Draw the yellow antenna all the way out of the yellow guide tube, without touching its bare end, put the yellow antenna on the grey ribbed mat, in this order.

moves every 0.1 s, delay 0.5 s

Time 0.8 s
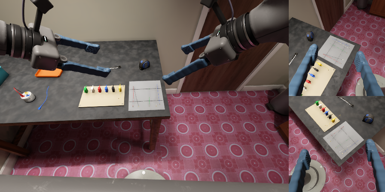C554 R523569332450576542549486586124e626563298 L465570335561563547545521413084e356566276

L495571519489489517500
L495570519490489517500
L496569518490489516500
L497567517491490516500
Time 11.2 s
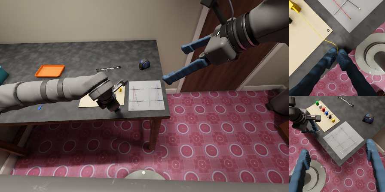C554 R523569332450576541549486586124e626563298 L464644335504597523561516423002e379581303

hold
hold
hold
hold
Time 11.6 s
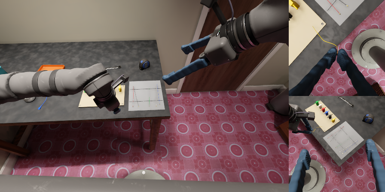C554 R523569332450576542549486586124e626563298 L466631328503598520561514422002e381574307

L510500501
L520500503501501500500
L535502512503503500500e532495523
L544505522506506500500e539488528
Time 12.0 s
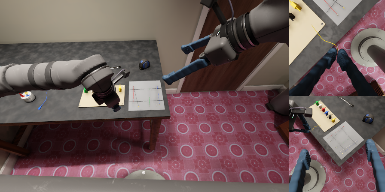C554 R523569332450576542549486586124e626563298 L467625327503598519561514422002e383570310

L547508536509509500500e540485526
L546511547512512499500e536484522
L542513555513514499500e531488517
L539517556513514499500e527495513
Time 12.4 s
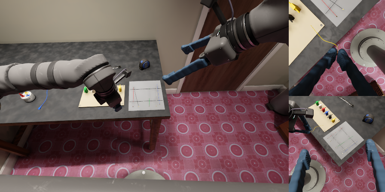C554 R523569332450576542549486586124e626563298 L470625327503598519561513422002e385570311

L532526546512512499500e523501509
L524536530510510499500e518508506
L515542512e512507503
L508542499504504499500e508510501
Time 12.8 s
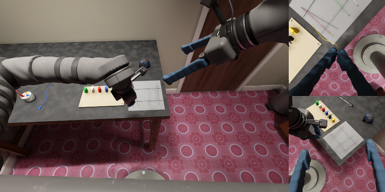C554 R523569332450576542549486586124e626563298 L484627336504596527554520418002e397567320

L503538492e504513499
L501532490e502515498
L500526491e502512498
L500521493e502507499
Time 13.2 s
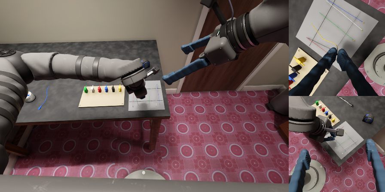C554 R523569332450576542549486586124e626563298 L495634352509592537543531415002e406565324

L500513496e502503500
L500507498e501501500
hold
hold
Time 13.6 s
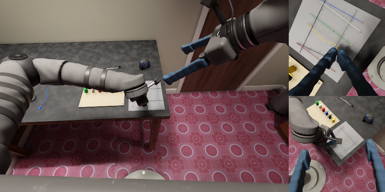C554 R523569332450576542549486586124e626563298 L497647351510591540540533415002e408569324

hold
L500500500500500500510
hold
hold
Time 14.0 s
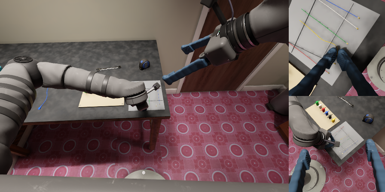C554 R523569332450576542549486586124e626563298 L497652349511591540540533415002e409571324

hold
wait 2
L500499499
L499492496
L497483492
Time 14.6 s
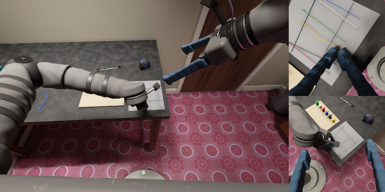C554 R523569332450576542549486586124e626563298 L497652349511591540540533415012e409571324

L495470486
L493459479
L490453473
L487452469
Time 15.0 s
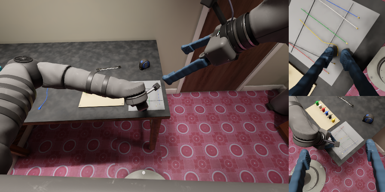C554 R523569332450576542549486586124e626563298 L497652349511591540540533415016e409571324

L486458470
L488466475
L492479483
hold
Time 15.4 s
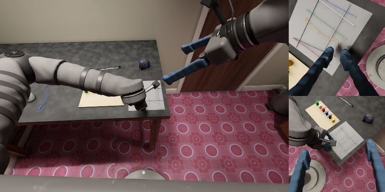C554 R523569332450576541549486586124e626563298 L495642344511591541540533415016e407566324

hold
hold
hold
hold
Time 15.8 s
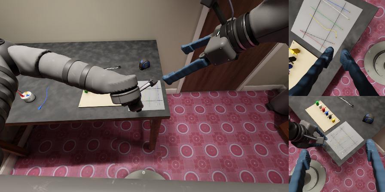C554 R523569332450576541549486586124e626563298 L491629335511591541540533415016e403557324

hold
hold
hold
hold
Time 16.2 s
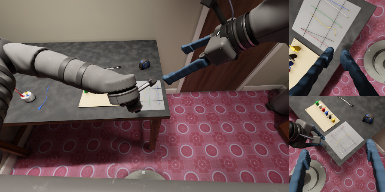C554 R523569332450576542549486586124e626563298 L490628334511591541540533415016e403555324

hold
hold
hold
hold
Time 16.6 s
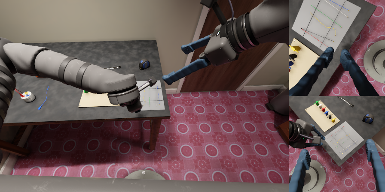C554 R523569332450576542549486586124e626563298 L491628334511591540540533415016e403555324

hold
hold
hold
hold
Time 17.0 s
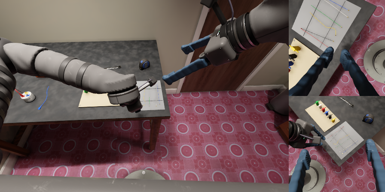C554 R523569332450576542549486586124e626563298 L491628334511591540540533415016e403555324

done
